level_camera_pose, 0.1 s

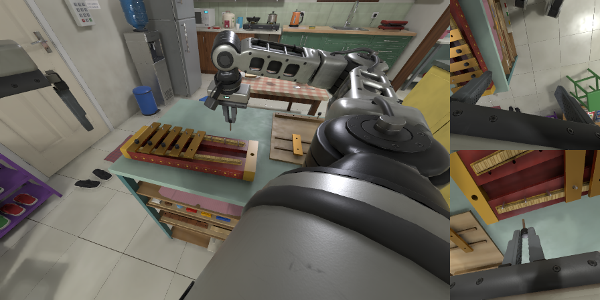R 19 280 438, 8 97 25, -96 0 29, 12. L -287 155 180, 0 100 0, -63 0 -78, 110. Base. Head -51 44. Camera 430, 0 70 71, 100 0 0
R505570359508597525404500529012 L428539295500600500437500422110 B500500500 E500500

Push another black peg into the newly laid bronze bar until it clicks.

R493569354507597525404500527000
